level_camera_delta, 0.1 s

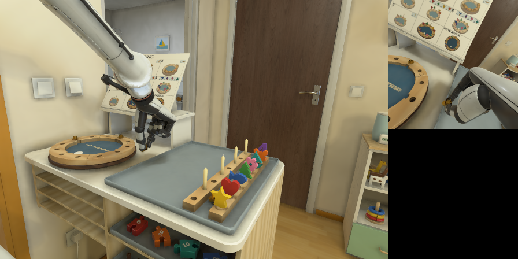R -157 241 748, -19 97 12, 51 -1 86, 3, tips 22 47 177, 23 79 178, 9 64 90, -14 61 79, -32 59 72. Base. Camera 326, 1 24 97, 100 -4 0

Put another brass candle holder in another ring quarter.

R486498504495500492497t501510497i502490497m500500500r500500499l501500500 B500500500
